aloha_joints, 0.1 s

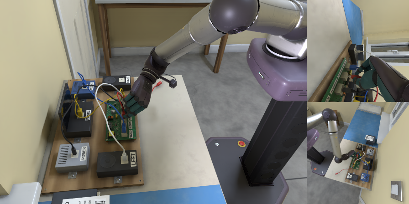R joints -33 73 -46 102 -47 -86 -13, 597 123 82, 70 19 -69, -11 98 16, 0, tips 14 36 125, 16 56 126, 7 45 63, -10 42 56, -22 42 51. Torso joints 711. Base. Camera 545 690 656, -5 -74 -68, -100 4 3
[-0.568, 1.282, -0.807, 1.779, -0.823, -1.508, -0.220, 0.00, 0.014, 0.036, 0.125, 0.016, 0.056, 0.126, 0.007, 0.045, 0.063, -0.010, 0.042, 0.056, -0.022, 0.042, 0.051, 0.711, 0.000, 0.000, 0.000]

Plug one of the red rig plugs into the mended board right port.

[-0.563, 1.289, -0.800, 1.770, -0.819, -1.509, -0.219, 0.00, 0.017, 0.059, 0.115, 0.020, 0.034, 0.116, 0.007, 0.045, 0.063, -0.010, 0.042, 0.056, -0.021, 0.041, 0.051, 0.711, 0.000, 0.000, 0.000]
